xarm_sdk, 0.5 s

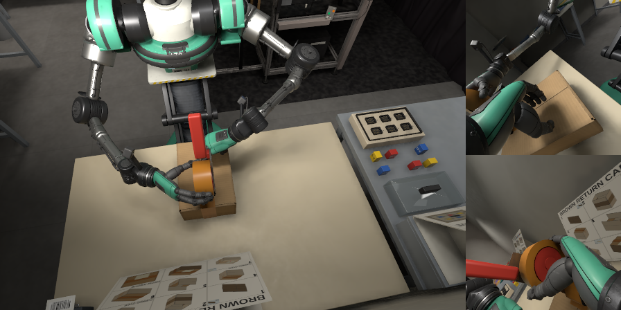R 588 32 1042, -19 98 -5, 97 19 12, 96, tips 16 -8 123, 20 112 120, 4 113 123, -13 109 121, -28 105 102. L 447 78 933, -1 -14 -99, 4 99 -14, 45, tips 15 -17 124, 21 -77 125, 4 -78 125, -12 -78 122, -28 -79 109. Base. Camera 924 60 1711, -50 9 -86, 17 98 0
right.set_servo_cartesian([588.1, 31.7, 1042.3, 112.9, -82.5, 168.1])
right.set_gripper_position(850)
right.move_thumb(15.6, -8.0, 123.4)
right.move_index(20.4, 112.2, 119.8)
right.move_middle(4.1, 112.6, 122.8)
right.move_ring(-12.7, 108.8, 121.4)
right.move_little(-27.8, 105.0, 101.8)
left.set_servo_cartesian([447.2, 78.2, 933.3, -172.1, 0.0, 177.8])
left.set_gripper_position(401)
left.move_thumb(15.5, -17.4, 124.1)
left.move_index(20.7, -77.0, 125.2)
left.move_middle(3.7, -78.4, 125.0)
left.move_ring(-12.4, -78.0, 121.6)
left.move_little(-27.7, -79.5, 109.3)
base.move(0.0, 0.0, 0.0)

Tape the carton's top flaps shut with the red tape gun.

right.set_servo_cartesian([588.1, 31.8, 1041.9, 111.9, -82.4, 169.1])
right.set_gripper_position(798)
right.move_thumb(8.7, 24.0, 124.4)
right.move_index(19.1, 99.8, 123.8)
right.move_middle(4.7, 93.5, 125.4)
right.move_ring(-9.6, 95.9, 124.3)
right.move_little(-28.4, 105.8, 101.0)
left.set_servo_cartesian([453.3, 107.1, 925.1, -164.1, -0.3, 177.8])
left.set_gripper_position(175)
left.move_thumb(15.3, -29.0, 124.2)
left.move_index(20.7, -64.3, 125.2)
left.move_middle(3.7, -63.7, 125.0)
left.move_ring(-12.4, -64.4, 121.6)
left.move_little(-27.7, -67.5, 109.3)
base.move(0.0, -0.1, 0.0)
